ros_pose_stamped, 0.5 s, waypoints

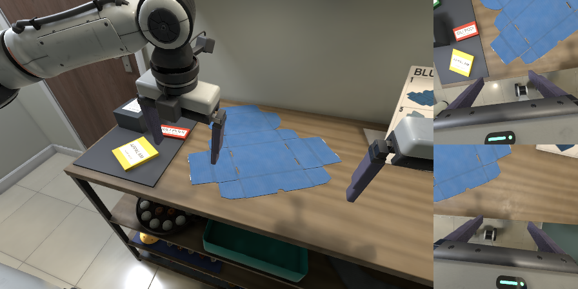R 423 -202 179, 14 -10 -99, 0 -99 10, 128. L 423 202 179, 14 10 -99, -1 -99 -10, 128. Base. Head 20 42. Camera 149 29 473, 70 26 -67, 34 -94 0
right_pose: {position: {x: 0.4228, y: -0.2023, z: 0.1792}, orientation: {x: 0.996, y: 0.002, z: 0.069, w: 0.052}}
right_gripper: {position: 0.1280}
left_pose: {position: {x: 0.4229, y: 0.2025, z: 0.1792}, orientation: {x: -0.996, y: 0.006, z: -0.070, w: 0.050}}
left_gripper: {position: 0.1280}
base: {forward: 0.0000, left: 0.0000, turn_left: 0.000}
head: {pan: 0.351, tilt: 0.732}

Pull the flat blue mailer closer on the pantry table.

right_pose: {position: {x: 0.5344, y: -0.1720, z: 0.1441}, orientation: {x: 0.983, y: 0.082, z: 0.166, w: 0.021}}
right_gripper: {position: 0.0689}
left_pose: {position: {x: 0.4759, y: 0.2189, z: 0.1444}, orientation: {x: -0.993, y: -0.072, z: -0.071, w: 0.061}}
left_gripper: {position: 0.0639}
